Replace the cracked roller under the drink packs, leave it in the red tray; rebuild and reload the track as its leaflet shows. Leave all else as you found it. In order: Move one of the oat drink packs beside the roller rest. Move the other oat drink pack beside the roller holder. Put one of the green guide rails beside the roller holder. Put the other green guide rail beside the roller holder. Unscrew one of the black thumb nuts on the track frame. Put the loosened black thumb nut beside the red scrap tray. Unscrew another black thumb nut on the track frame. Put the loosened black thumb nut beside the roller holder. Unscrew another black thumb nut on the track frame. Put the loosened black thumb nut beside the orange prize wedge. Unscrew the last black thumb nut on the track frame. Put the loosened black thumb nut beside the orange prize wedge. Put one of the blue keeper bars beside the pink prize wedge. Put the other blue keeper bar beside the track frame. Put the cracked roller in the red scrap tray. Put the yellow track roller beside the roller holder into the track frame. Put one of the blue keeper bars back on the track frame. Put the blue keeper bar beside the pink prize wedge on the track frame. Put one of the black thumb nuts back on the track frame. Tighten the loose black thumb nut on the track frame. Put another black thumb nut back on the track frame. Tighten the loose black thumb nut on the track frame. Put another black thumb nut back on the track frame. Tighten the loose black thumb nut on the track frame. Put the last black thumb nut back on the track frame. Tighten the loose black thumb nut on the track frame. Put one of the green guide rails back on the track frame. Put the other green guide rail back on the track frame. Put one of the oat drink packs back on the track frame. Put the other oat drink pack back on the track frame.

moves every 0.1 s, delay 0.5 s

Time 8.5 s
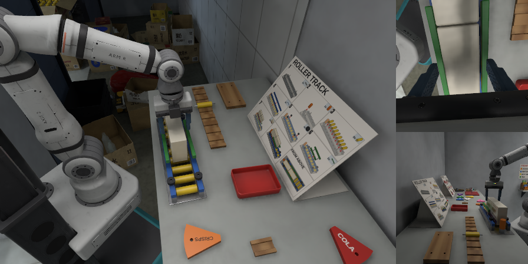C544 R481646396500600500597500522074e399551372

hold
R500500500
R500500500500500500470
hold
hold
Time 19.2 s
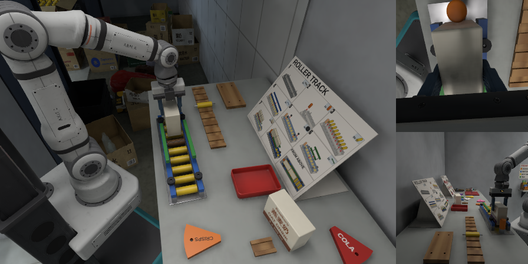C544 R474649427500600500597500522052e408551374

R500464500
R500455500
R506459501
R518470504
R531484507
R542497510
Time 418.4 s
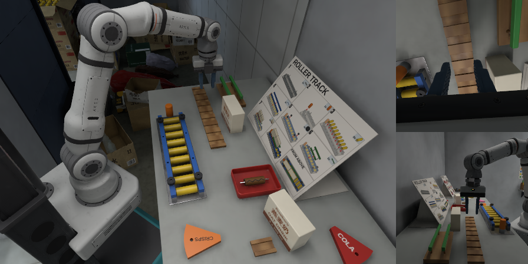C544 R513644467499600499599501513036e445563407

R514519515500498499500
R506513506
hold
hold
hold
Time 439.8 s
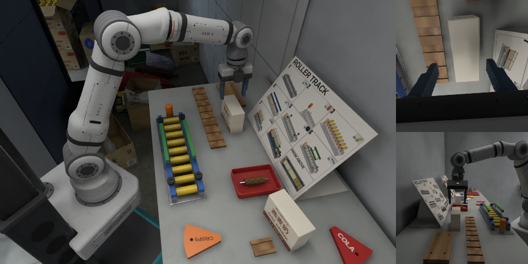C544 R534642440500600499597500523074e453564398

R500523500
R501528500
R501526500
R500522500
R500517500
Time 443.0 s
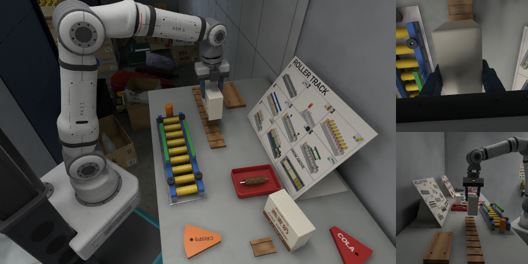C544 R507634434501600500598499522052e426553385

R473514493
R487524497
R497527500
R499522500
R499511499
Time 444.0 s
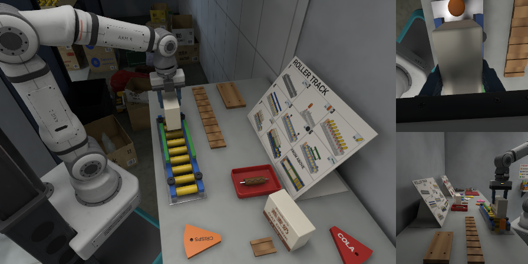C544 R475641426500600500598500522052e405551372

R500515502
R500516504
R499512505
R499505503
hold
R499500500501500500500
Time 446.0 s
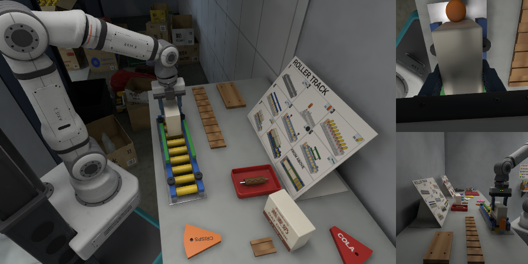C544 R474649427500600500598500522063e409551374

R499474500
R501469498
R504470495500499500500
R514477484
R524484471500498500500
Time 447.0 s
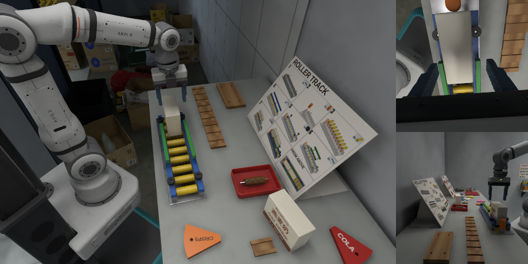C544 R480633420500600500597500524074e404551372

R536500458499498499500
R536501458499498500500
R536502458499498500500
R535503459499498499500
R535503459499498499500
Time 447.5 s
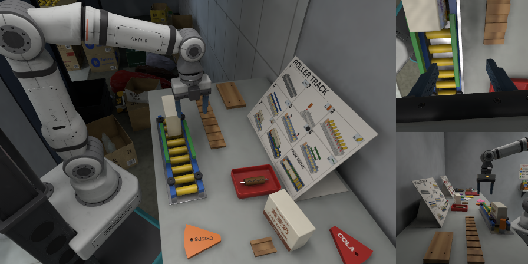C544 R499631399500600501596500527074e411551376

R535503458499498500500
R536503458500498500500
R535503459500498499500
R535504459499498499500
R535505459499498500500
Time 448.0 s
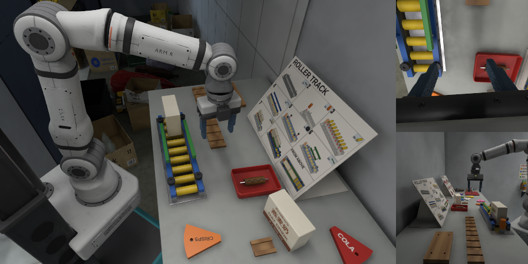C544 R518632376500600500595500531074e427552375

R536505459499498500500
R535506459499498499500
R534507459500498499500
R533509461500498500500
R531512464499498500500
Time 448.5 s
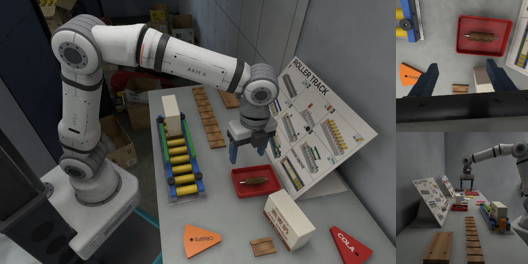C544 R537633354499600501594500534074e447558369

R523516473
R515518483500499499500
R507513491
R502505497
hold
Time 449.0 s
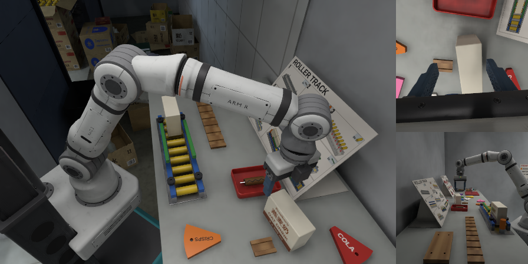C544 R556638333499600500592500538074e467571358

hold
R501512501
R501523501
R501529500
R500526500
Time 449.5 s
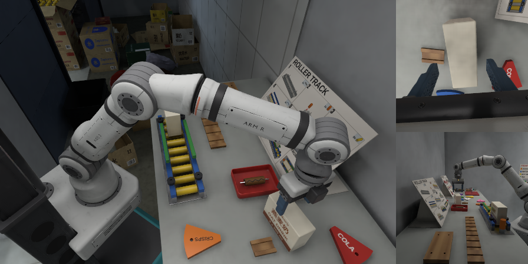C544 R560643328500600501592500539074e471575355

R500522500
R500517500
R500509500
hold
hold
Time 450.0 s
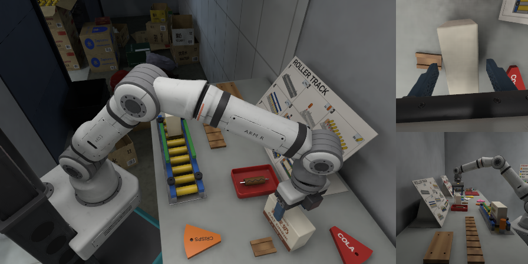C544 R560654328500600500592500539074e473576355

R500500500500499500470
hold
hold
hold
hold
hold
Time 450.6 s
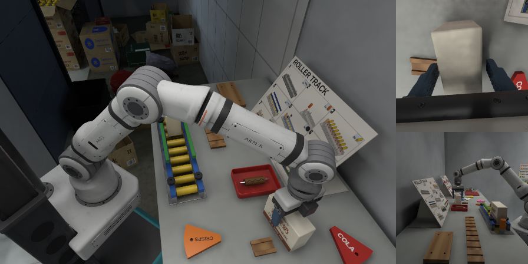C544 R560659328500600500592500539074e474577355

R500497500
R500485500
R499470501
R492463506500501500500
R485464513499502500500
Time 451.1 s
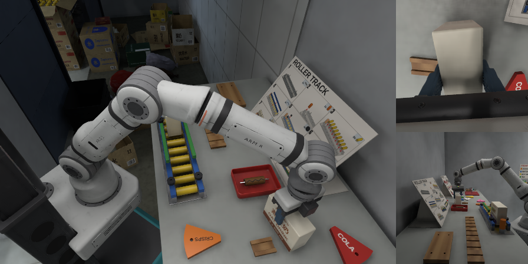C544 R560659328500600500592500540052e474577355

R475469523499502500500
R466473530500502500500
R462476533501503500500
R461478533
R461479533500502500500
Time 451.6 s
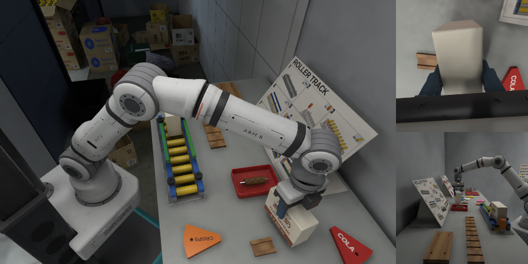C544 R558648330500600500592500539052e469572357

R461479533500503500500
R461480534500503500500
R461481534500502500500
R461482534500502500500
R461482534501503500500
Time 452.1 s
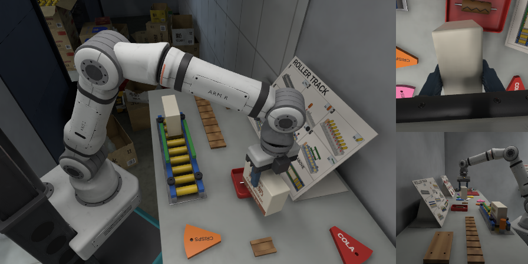C544 R539635346500600500594500535052e447559367

R461482535501503501500
R460483535500502501500
R460484535500502500500
R460485535501502500500
R460487534501503500500
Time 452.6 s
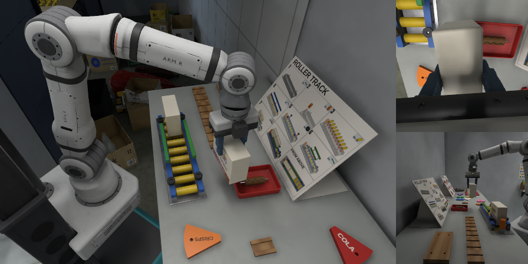C544 R518626364500600500595500530052e424552374

R462491533
R466497530500502501500
R473505524500502501500
R484518515
R494530506501501500500
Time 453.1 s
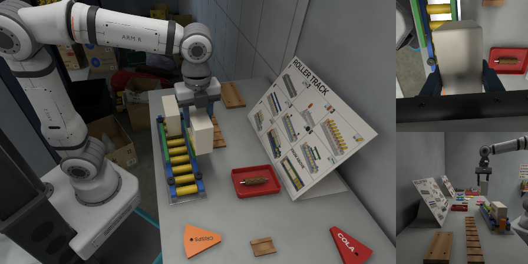C544 R496618383500600500597500526052e401551374

R499538502501501500490
R500539501500500500500
R500532500
R500523500
R500511500
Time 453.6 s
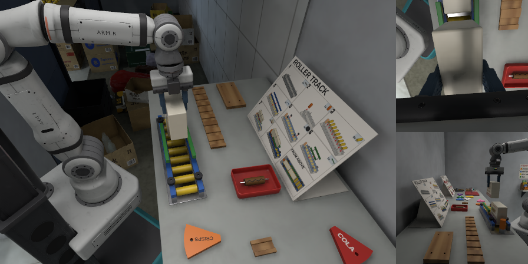C544 R482623395500600500597500523052e393552371

hold
hold
hold
hold
R500507501
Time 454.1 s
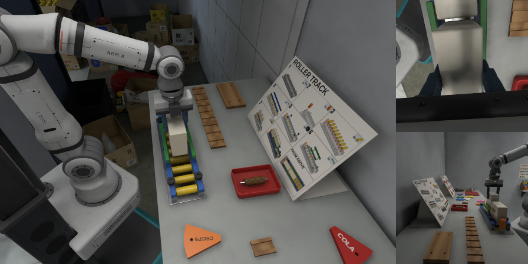C544 R482641395500600500597500522052e397552372

R500516502
R499517503
R498512504
R498506503
hold
hold
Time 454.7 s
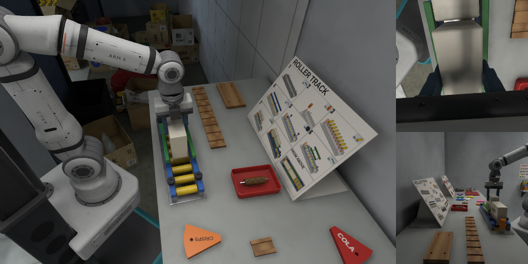C544 R482645395500600500597500522052e399551372

R500501500500500500533
hold
hold
hold
R500500500
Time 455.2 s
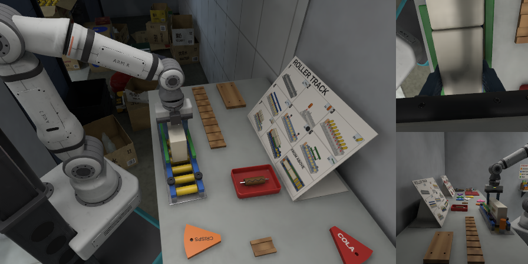C544 R481649397500600500597500522052e400551372

hold
hold
hold
R500497500
R500486500
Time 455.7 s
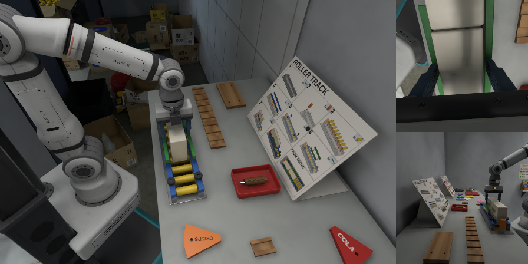C544 R481649397500600500597500522082e400551372

R500473500
R499462500
R500455500
R500455500
R499459500
R499465500
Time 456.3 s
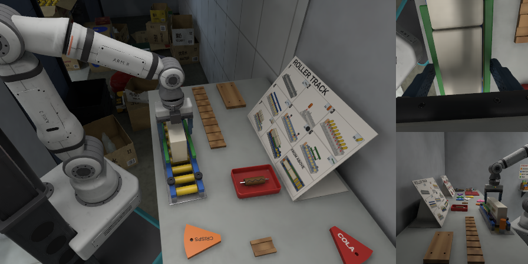C544 R481645397500600500597500522085e398552372

R500472500
R501485500
R500495500
hold
hold
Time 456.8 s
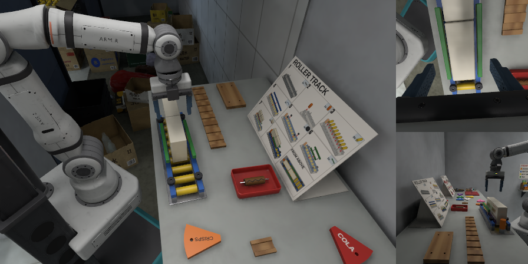C544 R481622397500600500597500522085e392552370

hold
hold
hold
hold
hold
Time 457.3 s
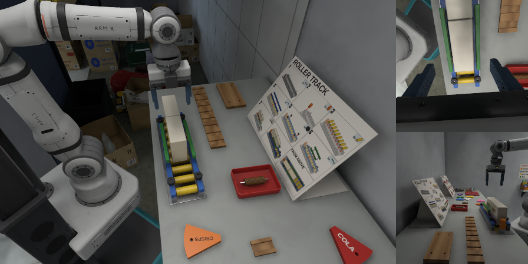C544 R481616397500600500597500522085e392552370

hold
hold
hold
hold
hold
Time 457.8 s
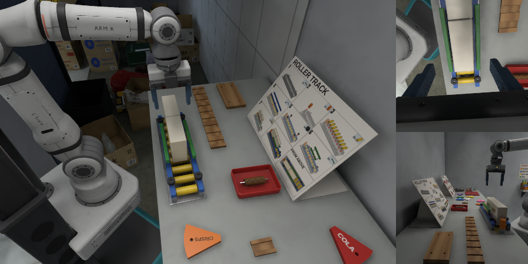C544 R481616397500600500597500522085e392552370

hold
hold
hold
hold
hold
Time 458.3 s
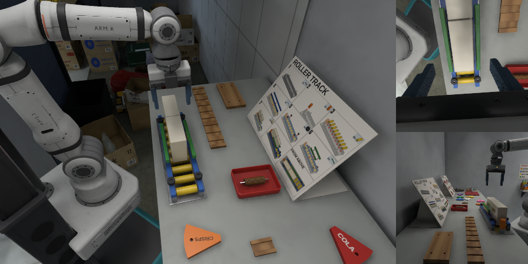C544 R481616397500600500597500522085e392552370

done
